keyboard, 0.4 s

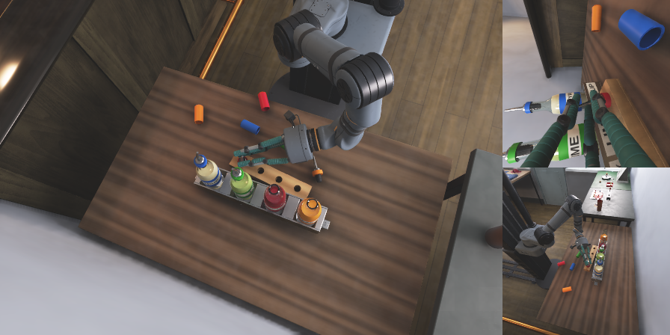R -104 908 317, -97 23 -12, 8 72 68, 24. Camera 984, -8 95 30, 100 8 0

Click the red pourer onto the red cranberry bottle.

> f1 s1 x24
